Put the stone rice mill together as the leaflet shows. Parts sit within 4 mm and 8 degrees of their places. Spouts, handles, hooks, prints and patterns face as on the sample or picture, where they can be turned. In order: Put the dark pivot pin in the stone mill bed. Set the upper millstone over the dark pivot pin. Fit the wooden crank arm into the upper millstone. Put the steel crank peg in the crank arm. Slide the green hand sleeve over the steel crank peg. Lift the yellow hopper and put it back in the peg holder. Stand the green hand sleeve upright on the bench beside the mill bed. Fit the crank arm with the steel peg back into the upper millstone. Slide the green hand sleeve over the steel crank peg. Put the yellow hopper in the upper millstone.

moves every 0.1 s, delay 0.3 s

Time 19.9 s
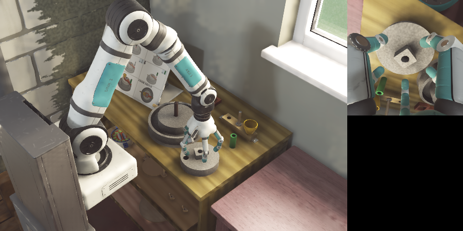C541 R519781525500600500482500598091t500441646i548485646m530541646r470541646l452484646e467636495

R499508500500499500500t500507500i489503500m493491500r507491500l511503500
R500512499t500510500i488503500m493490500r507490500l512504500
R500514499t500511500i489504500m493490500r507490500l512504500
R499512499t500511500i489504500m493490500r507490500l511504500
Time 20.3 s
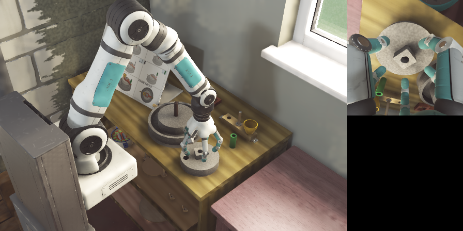C541 R519782526500600500482500598088t500444647i548485647m530540647r470540647l453485647e467637496

R499507499t500511500i489504500m493490500r507491500l511504500
R499503499t500511500i488504500m493490500r507491500l511504500
Rt500511500i488504500m493490500r507490500l512504500
Rt500511500i493502500m500500499r500500499l506502499
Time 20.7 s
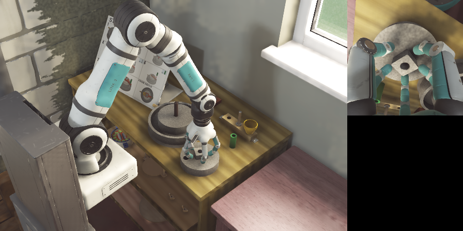C541 R519788526500600500481500598057t500459647i533490647m520527647r480527647l468490647e471640498

Rt500511500i499500500l501500499
Rt500504499i496501498m497496498r503496498l506502497
Rt500510494i479506489m486481491r513481491l523507489
Rt500521487i464511476m477468478r522469479l538511476
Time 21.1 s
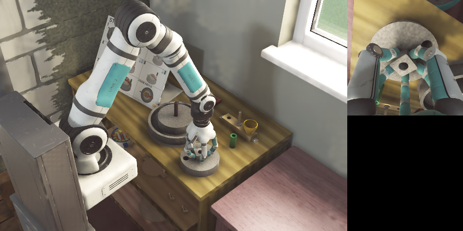C541 R519788526500600500481500598042t500470647i526492648m517523647r483523647l474492648e471640498

Rt500530480i456513464m475463467r525464468l545513464
R500497499m481465471r519466472
R500494499m487465474r513466475
R500488499m488465474r511465475
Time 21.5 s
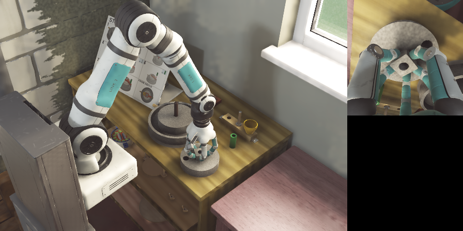C541 R519789526500600500481500598031t500472646i524492647m507520645r493520644l476493647e472640498

R500478499500501500500m489464474
R498466500500504500500r510464475l544512465
R496454501500509500500m490464474r509464475
R491443503500515500500
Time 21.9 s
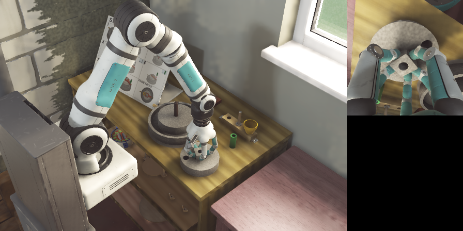C541 R519785526500600500482500598031t500471646i524492647m507520645r493520644l476492647e469638497

R484442506500520499500m492464474r508464475l544514464
R474450510500522500500m493464475r507464476
R464462514500522500500
R459473519500522500500m494463475r505464476
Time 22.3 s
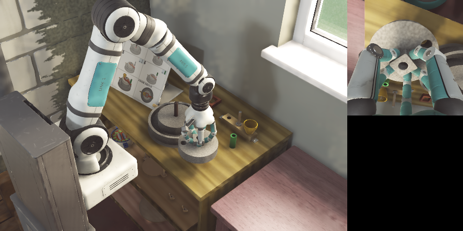C541 R516767527500600500499500600031t500471646i524492647m507519645r493519644l476491647e458632491

R455482523500522501500m495463475r504464476
R461487531500522501500m496463475l544514463
R473489541500522500500m497463476r503464477
R489489549501522500500
